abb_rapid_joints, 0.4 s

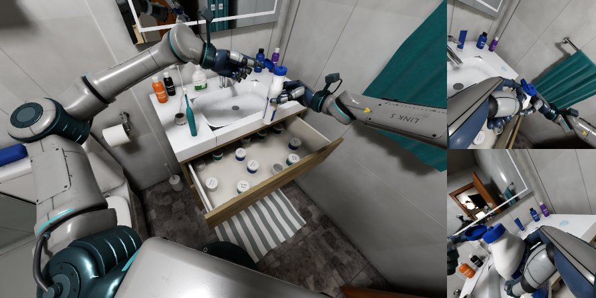R joints 137 35 33 95 64 -21 -33, 647 -27 1026, 3 94 -34, 100 -3 0, 73, tips 14 2 123, 20 90 123, 4 89 123, -13 88 119, -28 85 105. L joints 116 54 81 90 131 52 -144, 582 47 1114, -25 -92 -29, -95 17 26, 0, tips 33 -78 95, 29 -110 116, 5 -29 74, -8 -26 68, -19 -28 64. Torso joints 674. Camera 123 20 1323, 60 17 -79, 27 -96 0
T_ROB_R: MoveAbsJ [137.3,34.7,32.9,94.5,64.3,-20.9,-33.2], vmax, fine, tool0;
T_ROB_R: g_MoveTo 73.2;
T_ROB_R: Set_thumb [14.2,1.7,122.9];
T_ROB_R: Set_index [20.2,90.3,122.5];
T_ROB_R: Set_middle [3.6,89.4,123.1];
T_ROB_R: Set_ring [-12.8,88.0,119.3];
T_ROB_R: Set_little [-28.0,85.4,105.5];
T_ROB_L: MoveAbsJ [116.2,53.5,80.5,90.2,131.2,52.1,-144.0], vmax, fine, tool0;
T_ROB_L: g_MoveTo 0.0;
T_ROB_L: Set_thumb [32.9,-78.4,94.7];
T_ROB_L: Set_index [29.2,-110.1,116.0];
T_ROB_L: Set_middle [5.4,-29.1,74.5];
T_ROB_L: Set_ring [-8.0,-26.2,68.4];
T_ROB_L: Set_little [-19.0,-28.4,64.4];
Set_torso [673.9];

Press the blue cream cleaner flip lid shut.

T_ROB_R: MoveAbsJ [137.5,34.8,32.9,94.6,64.3,-20.9,-33.1], vmax, fine, tool0;
T_ROB_R: g_MoveTo 58.3;
T_ROB_R: Set_thumb [18.1,42.6,114.8];
T_ROB_R: Set_index [20.2,70.2,123.5];
T_ROB_R: Set_middle [4.1,76.2,121.1];
T_ROB_R: Set_ring [-12.4,81.9,119.4];
T_ROB_R: Set_little [-28.0,85.5,105.8];
T_ROB_L: MoveAbsJ [123.9,44.8,77.8,83.9,124.4,59.9,-139.2], vmax, fine, tool0;
T_ROB_L: Set_middle [5.5,-28.9,75.1];
T_ROB_L: Set_ring [-8.2,-26.2,68.4];
T_ROB_L: Set_little [-18.4,-28.7,63.9];
